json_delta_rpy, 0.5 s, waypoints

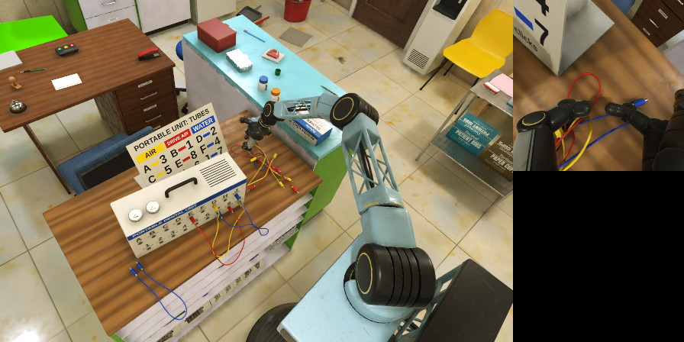R 881 -367 53, 39 20 -90, 61 -79 9, 20, tips 0 -23 158, 30 125 157, 0 20 160, -30 121 160. Base. Camera 147 449 1303, 36 -47 -80, -70 -71 9

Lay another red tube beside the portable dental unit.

{"arm": {"position": {"x": 36.9, "y": 20.4, "z": -51.3}, "thumb": {"thumb_x": 0.0, "thumb_y": 0.0, "thumb_z": 0.5}, "index": {"index_x": 0.0, "index_y": 0.6, "index_z": 0.1}, "middle": {"middle_x": 0.0, "middle_y": -0.1, "middle_z": 0.1}, "ring": {"ring_x": 0.0, "ring_y": 4.2, "ring_z": -4.2}}}
